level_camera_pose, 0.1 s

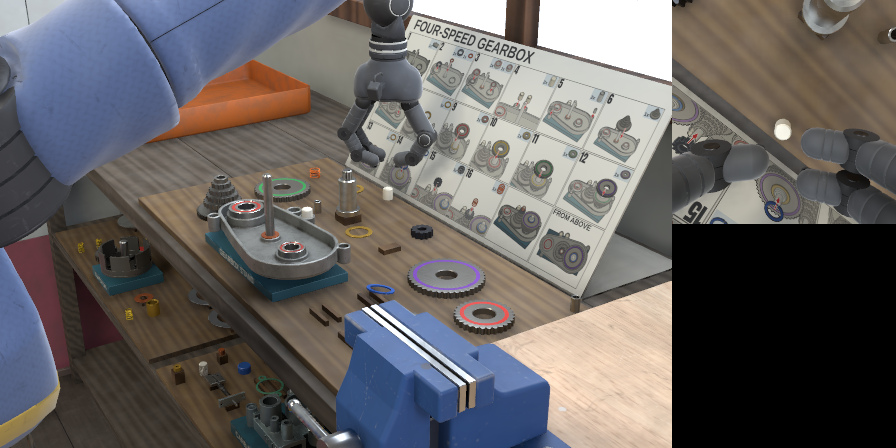R 72 523 1440, -1 100 -1, -92 0 39, 19, tips 0 -22 159, 15 20 160, -15 20 160. Base. Camera 597, -1 40 92, 100 2 0
R518631610499600499408500539019t500500500i500500500m500500500 B500500500

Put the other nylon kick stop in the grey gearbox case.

R519635611501600500408500540020
